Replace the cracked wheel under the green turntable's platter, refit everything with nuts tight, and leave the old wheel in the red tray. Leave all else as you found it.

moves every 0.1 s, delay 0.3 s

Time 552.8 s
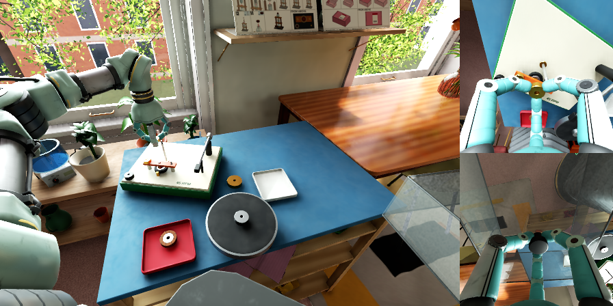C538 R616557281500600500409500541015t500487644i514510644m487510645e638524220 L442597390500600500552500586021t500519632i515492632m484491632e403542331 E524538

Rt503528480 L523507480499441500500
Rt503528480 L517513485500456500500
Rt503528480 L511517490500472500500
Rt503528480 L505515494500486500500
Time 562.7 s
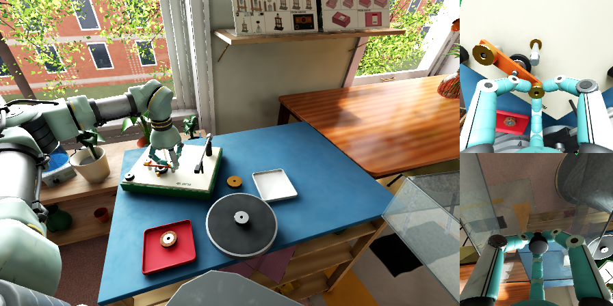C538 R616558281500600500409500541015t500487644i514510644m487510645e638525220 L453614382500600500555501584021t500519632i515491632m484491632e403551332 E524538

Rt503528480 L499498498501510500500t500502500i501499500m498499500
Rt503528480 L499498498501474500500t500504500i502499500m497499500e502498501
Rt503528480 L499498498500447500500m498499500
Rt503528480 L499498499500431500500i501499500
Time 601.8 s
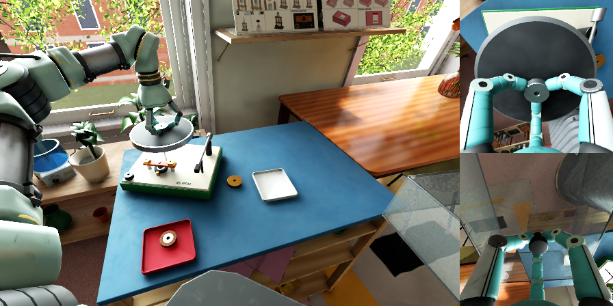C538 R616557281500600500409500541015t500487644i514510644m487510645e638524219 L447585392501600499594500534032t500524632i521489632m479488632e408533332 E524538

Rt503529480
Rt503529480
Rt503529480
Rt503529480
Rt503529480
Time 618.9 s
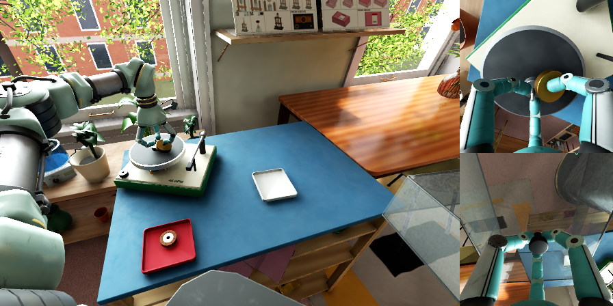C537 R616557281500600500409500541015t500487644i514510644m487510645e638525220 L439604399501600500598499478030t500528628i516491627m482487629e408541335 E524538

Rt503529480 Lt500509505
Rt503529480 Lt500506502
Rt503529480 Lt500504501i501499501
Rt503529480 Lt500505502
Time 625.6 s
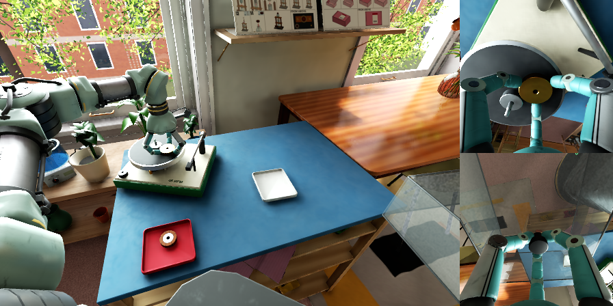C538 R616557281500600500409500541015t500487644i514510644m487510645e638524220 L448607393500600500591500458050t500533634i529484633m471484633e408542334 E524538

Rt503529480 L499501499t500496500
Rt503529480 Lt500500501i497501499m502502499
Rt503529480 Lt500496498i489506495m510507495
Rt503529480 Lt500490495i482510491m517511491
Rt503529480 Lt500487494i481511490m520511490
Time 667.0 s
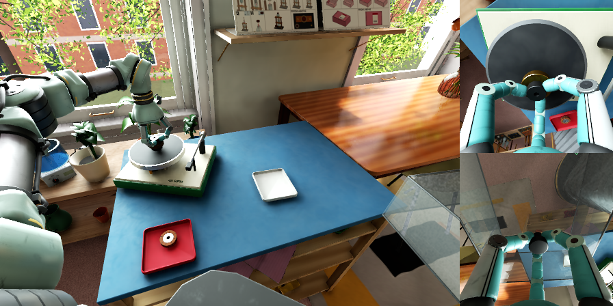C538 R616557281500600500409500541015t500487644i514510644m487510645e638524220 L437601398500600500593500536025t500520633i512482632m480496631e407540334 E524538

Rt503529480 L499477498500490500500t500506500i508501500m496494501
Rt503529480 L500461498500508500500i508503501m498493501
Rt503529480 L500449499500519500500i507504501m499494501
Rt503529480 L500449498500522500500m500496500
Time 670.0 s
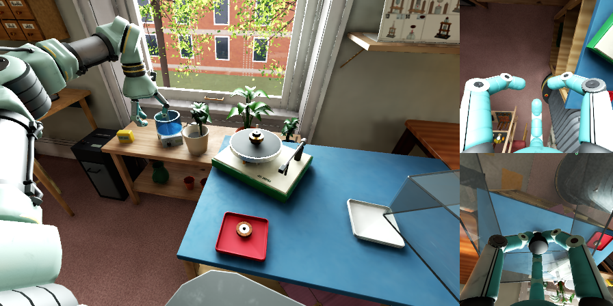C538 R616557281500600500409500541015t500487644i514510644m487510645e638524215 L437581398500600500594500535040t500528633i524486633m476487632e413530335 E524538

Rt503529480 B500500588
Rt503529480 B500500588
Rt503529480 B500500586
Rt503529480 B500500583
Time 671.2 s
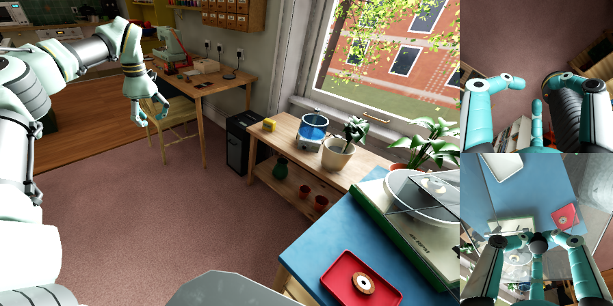C538 R616557281500600500409500541015t500487644i514510644m487510645e638524216 L437581398501600500594499535040t500528633i524486633m476487632e412530334 E524538

Rt503529480 B500500535
Rt503529480 B500500528
Rt503529480 B500500520
Rt503529480 B500500512
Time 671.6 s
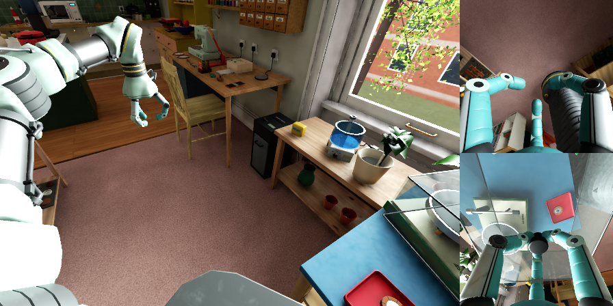C538 R616557281500600500409500541015t500487644i514510644m487510645e638524220 L437581398501600500594499535040t500528633i524486633m475487632e410530332 E524538

Rt503529480
Rt503529480
Rt503529479
Rt503529480
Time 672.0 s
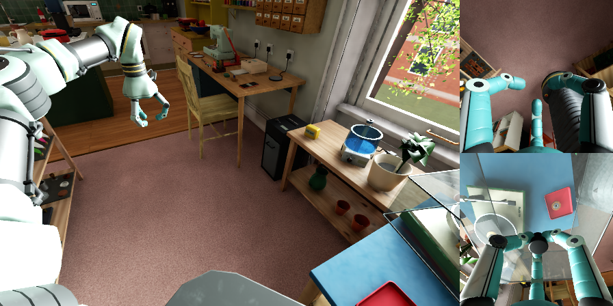C538 R616557281500600500409500541015t500487644i514510644m487510645e638524220 L437581398501600500594499535040t500528633i524486633m475487632e410530332 E524538

Rt503529480
Rt503529480
Rt503529480
Rt503529480
Rt503529480
Rt503529480
Rt503529480
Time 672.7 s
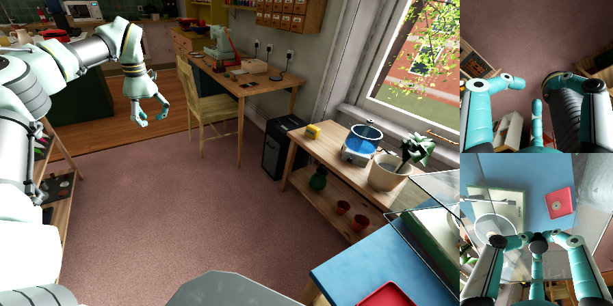C538 R616557281500600500409500541015t500487644i514510644m487510645e638524220 L437581398500600500594500535040t500528633i524486633m475487632e410530333 E524538

Rt503529480
Rt503529480
Rt503529480
Rt503529480 E496500
Rt503529480 E477500
Rt503529480 E446500
Rt503529480 E412500
Rt503529480 E386500
Rt503529480 E378500
Rt503529480 E388500
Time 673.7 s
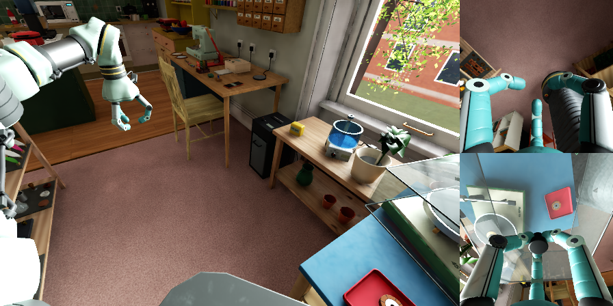C538 R609557294500600500405500531015t500487644i514510644m487510645e638524236 L418581389500600500589500546040t500528633i524486633m475487632e398530321 E517538

Rt503529480 E416500
Rt503529480
Rt503529480
Rt503529480
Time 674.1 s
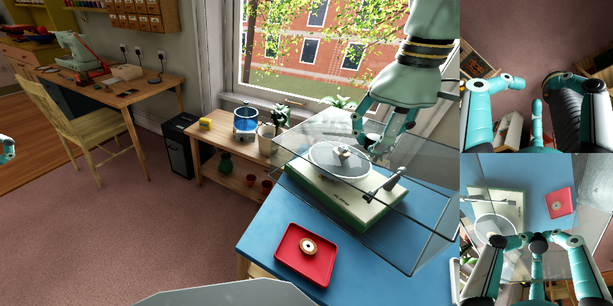C538 R567557336500600500401500483015t500487644i514510644m487510645e621524298 L354581333500600500558500581040t500528633i524486633m475487632e368530263 E490538

Rt503529480
Rt503529480
Rt503529480
Rt503529480
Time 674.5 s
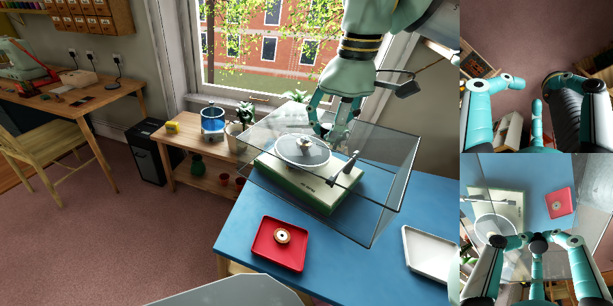C538 R554557344500600500404500472015t500487644i514510644m487510645e612524312 L343581314500600500548500588040t500528633i524486633m475487632e365530247 E483538

R502497503t503529480
R506497513500501500500t503529480
R512497527t503529480
R517497540500502501500t503529480
R522497550501502501500t503529480
R524497555501503501500t503529480
R525496558501503501500t503529480
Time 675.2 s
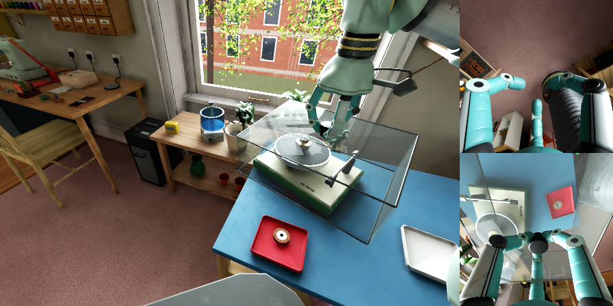C538 R556557347500600500404500472015t500487644i514510644m487510645e611524312 L343581314500600500548500588040t500528633i524486633m475487632e365530247 E483538

R525496558501503501500t503529480
R525496558501503501500t503529480
R525497558501503501500t503529480
R524499554t503529480
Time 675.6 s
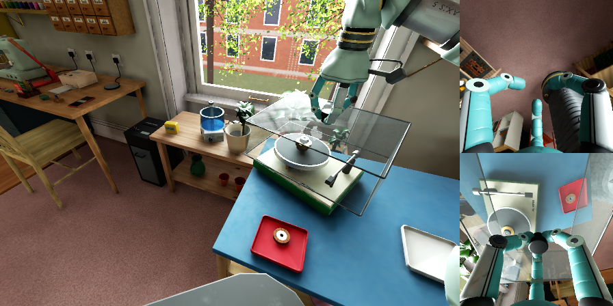C538 R562557363499600500403499475015t500487644i514510644m487510645e608523314 L343581314500600500548500588040t500528633i524486633m475487632e365530247 E483538

R520504546501502500500t503529480
R515510533501502500500t503529480
R509515519t503529480
R504523508t503529480
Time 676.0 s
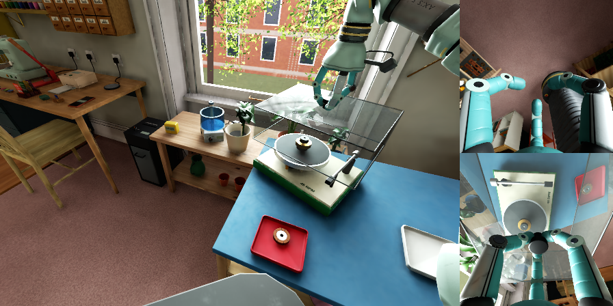C538 R570557383497600500403497478015t500487644i514510644m487510645e597521321 L343581314500600500548500588040t500528633i524486633m475487632e365530247 E483538

R501533502t503529480
R500543499t503529480
R500550499t503529480
R500549498t503529480
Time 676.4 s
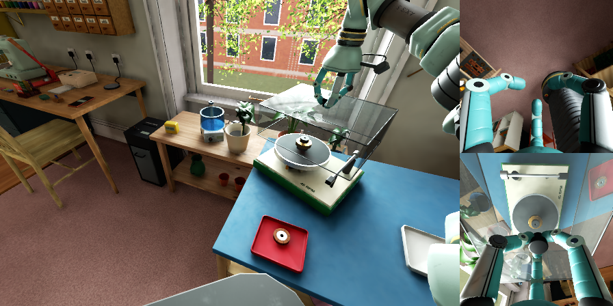C538 R574563390497600500402498479015t500487644i514510644m487510645e596525324 L343581314500600500548500588040t500528633i524486633m475487632e365530247 E483538

R500542498t503529480
R500530497t503529480
Rt503529480
Rt503529480
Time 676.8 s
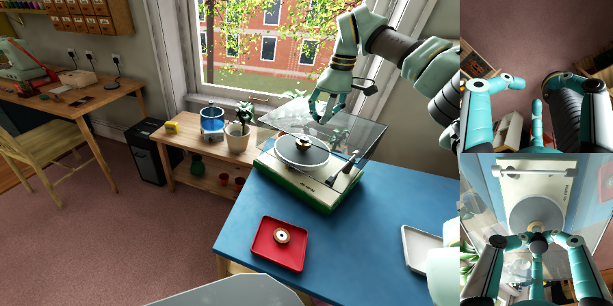C538 R573577390498600501402498479015t500487644i514510644m487510645e599532324 L343581314500600500548500588040t500528633i524486633m475487632e365530247 E483538

R500499498t503529480
Rt503529480
Rt503529480
Rt503529480
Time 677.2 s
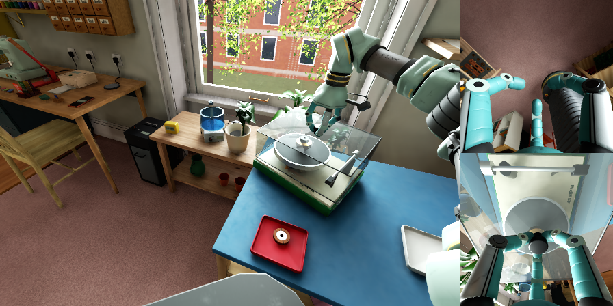C538 R573585390498600501402498479015t500487644i514510644m487510645e602537324 L343581314500600500548500588040t500528633i524486633m475487632e365530247 E483538

R500500499t503529480
R499506498t503529480
R499511498t503529480
R499512498t503529480
R500510498t503529480
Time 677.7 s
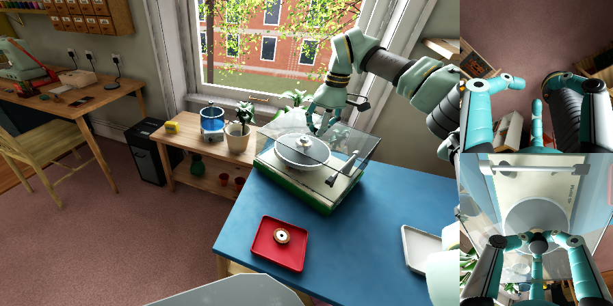C538 R574586390497600501402498479015t500487644i514510644m487510645e602538324 L343581314500600500548500588040t500528633i524486633m475487632e365530247 E483538

R500507498t503529480
R500505498t503529480
Rt503529480
R500502499t502517490i466482471m531484476
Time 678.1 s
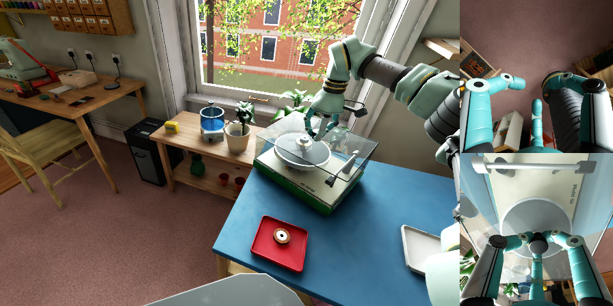C538 R573590390497600501402498479015t500487644i514510644m487510645e603540324 L343581314500600500548500588040t500528633i524486633m475487632e365530247 E483538

R500500499t500502500i496498499m504498499
R500498498t500499500i501501500m500501500
Rt500498500i502502500m499502500
Rt500498499i502502499m499502499
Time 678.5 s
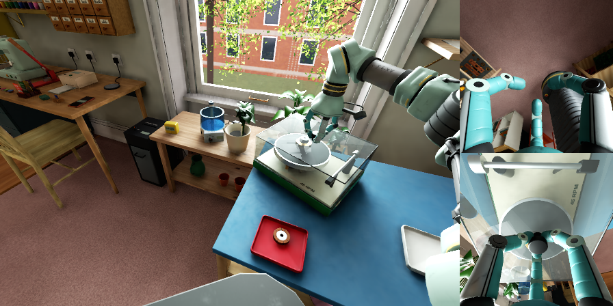C538 R573591390497600501402497479016t500486645i514510645m486509645e603541324 L343581314500600500548500588040t500528633i524486633m475487632e365530247 E483538

Rt500492500i506503500m495504500
R500498499t500488501i509504501m491505501
R500498499t500489501i507503501m492503501
Rt500495501i504501501
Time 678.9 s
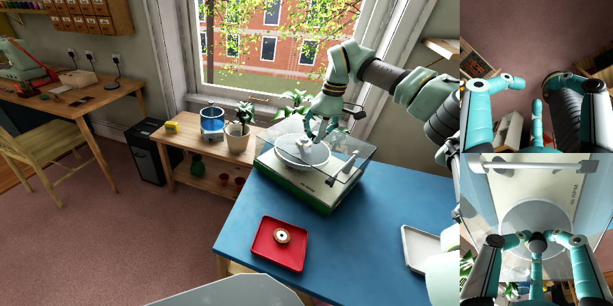C538 R573591390497600501402498479025t500481645i518512645m483512645e603541324 L343581314500600500548500588040t500528633i524486633m475487632e365530247 E483538

hold
hold
hold
hold
R501499499t500499501
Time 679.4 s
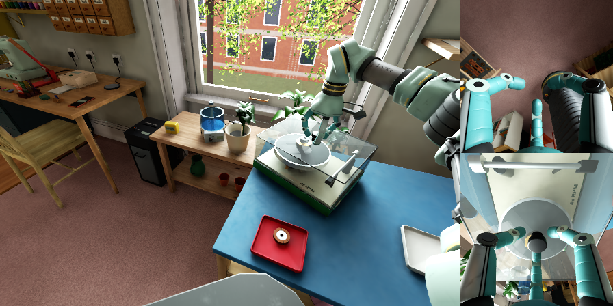C538 R573591390498600501402498479042t500472647i525515646m475515646e603540325 L343581314500600500548500588040t500528633i524486633m475487632e365530247 E483538

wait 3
R501489499t500490500i507504500m493504500
R501478499t500487500i508504500m492504500
R500462496t500490500
R499452490t500498500
R497455477t500502500
R495464462
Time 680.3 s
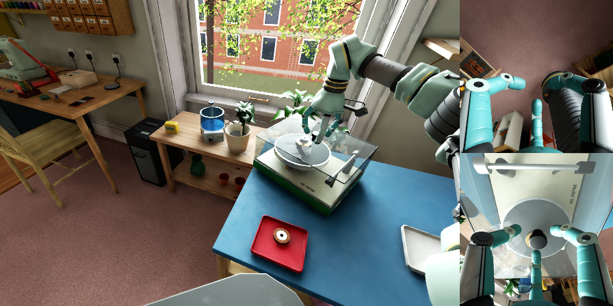C538 R574588390497600501402498479058t500461647i531518646m469518646e602539324 L343581314500600500548500588040t500528633i524486633m475487632e365530247 E483538

R494479450499500499500
R493488443
R492495440499500498500
R492498440
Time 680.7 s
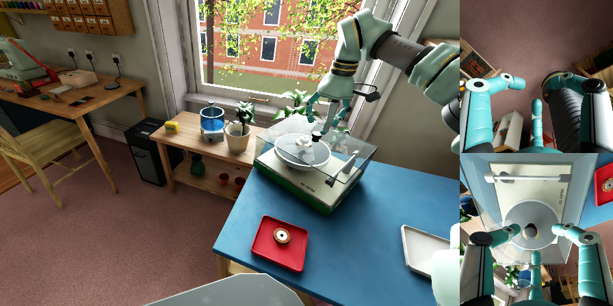C538 R572575383497600501402498479060t500462647i533519646m467519646e604533322 L343581314500600500548500588040t500528633i524486633m475487632e365530247 E483538

R493499448
R495499459
R497499474
hold
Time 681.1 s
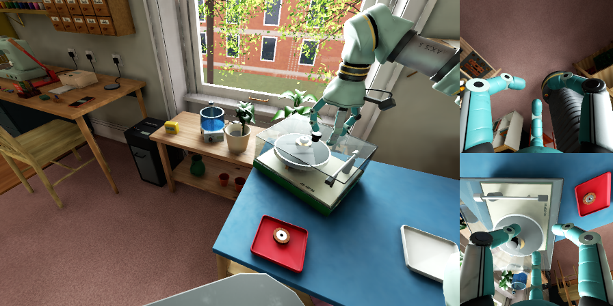C538 R570574366499600501402500479060t500462647i533519646m467519646e613533314 L343581314500600500548500588040t500528633i524486633m475487632e365530247 E483538

hold
hold
hold
hold
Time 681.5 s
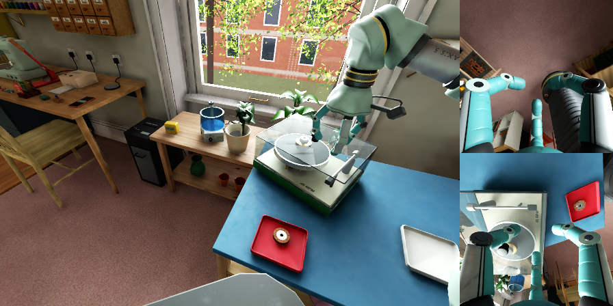C538 R569574358500600500402500479060t500462647i533519646m467519646e618535310 L343581314500600500548500588040t500528633i524486633m475487632e365530248 E483538

hold
hold
hold
hold
